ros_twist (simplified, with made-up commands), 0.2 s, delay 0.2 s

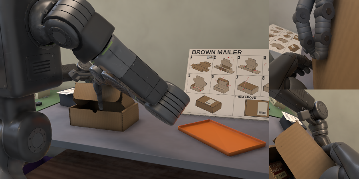R 434 2 114, 31 22 -93, 76 53 38, 96, tips 15 -18 120, 21 106 124, 4 106 126, -13 107 122, -28 104 102. L 543 -2 49, -1 -35 -94, -13 93 -34, 80, tips 16 1 124, 21 -94 125, 4 -94 125, -13 -95 122, -27 -94 107. Base. Camera -586 -718 427, 85 47 -22, 48 -88 -4

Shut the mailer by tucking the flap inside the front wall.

right_twist: {linear: {x: -0.027, y: 0.018, z: -0.019}, angular: {x: 0.06, y: -0.06, z: 0.53}}
right_gripper: {position: 0.096}
right_thumb: {thumb_x: -0.002, thumb_y: 0.006, thumb_z: 0.002}
right_index: {index_x: 0.000, index_y: 0.000, index_z: 0.000}
right_middle: {middle_x: 0.000, middle_y: 0.000, middle_z: 0.000}
right_ring: {ring_x: 0.000, ring_y: 0.000, ring_z: 0.000}
right_little: {little_x: 0.000, little_y: 0.000, little_z: 0.000}
left_twist: {linear: {x: 0.000, y: 0.000, z: 0.000}, angular: {x: 0.00, y: 0.00, z: 0.00}}
left_gripper: {position: 0.079}
left_thumb: {thumb_x: -0.005, thumb_y: 0.000, thumb_z: 0.006}
left_index: {index_x: 0.000, index_y: 0.000, index_z: 0.000}
left_middle: {middle_x: 0.000, middle_y: 0.000, middle_z: 0.000}
left_ring: {ring_x: 0.000, ring_y: 0.000, ring_z: 0.000}
left_little: {little_x: 0.000, little_y: 0.000, little_z: 0.000}
cmd_vel: {linear: {x: 0.000, y: 0.000}, angular: {z: 0.00}}
